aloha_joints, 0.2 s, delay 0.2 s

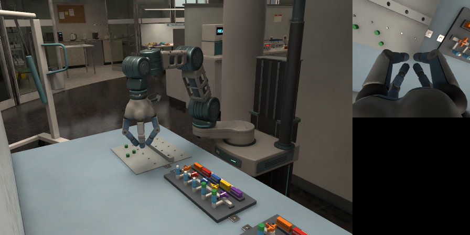R joints 32 -53 19 77 -3 84 -43, 580 63 107, 0 0 -100, 40 92 0, 21, tips 0 -20 157, 20 0 157, 0 20 157, -20 0 157. Torso joints 497. Base. Camera 928 916 502, -47 -82 -32, -86 51 -3
[0.556, -0.923, 0.333, 1.351, -0.044, 1.459, -0.748, 0.13, 0.000, -0.020, 0.157, 0.020, 0.000, 0.157, 0.000, 0.020, 0.157, -0.020, 0.000, 0.157, 0.497, 0.000, 0.000, 0.000]

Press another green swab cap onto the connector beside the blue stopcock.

[0.672, -0.848, 0.371, 1.320, -0.002, 1.448, -1.074, 0.14, 0.000, -0.021, 0.157, 0.020, 0.000, 0.157, 0.000, 0.020, 0.157, -0.021, 0.000, 0.157, 0.497, 0.000, 0.000, 0.000]
